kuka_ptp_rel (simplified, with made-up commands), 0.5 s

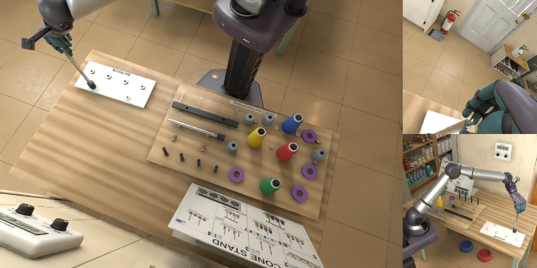R joints 5 51 -29 57 -11 58 67, 659 -305 240, 0 0 -100, 13 -99 0, 15, tips 13 31 124, 21 63 125, 3 60 124, -13 56 122, -27 59 109. Torso joints 755. Base. Camera 764 361 871, -27 -20 -94, -65 76 2

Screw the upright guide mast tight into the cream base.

PTP_REL {A1 14.05, A2 -5.74, A3 17.59, A4 6.64, A5 4.67, A6 -13.94, A7 -34.59}
GRIP(7.6)
SET_thumb({thumb_x 0.9, thumb_y -0.5, thumb_z -0.2})
SET_index({index_x 0.1, index_y -1.6, index_z 0.1})
SET_middle({middle_x 0.4, middle_y -6.1, middle_z 0.4})
SET_ring({ring_x 0.0, ring_y -2.9, ring_z 0.0})
SET_little({little_x 0.0, little_y -2.8, little_z 0.0})
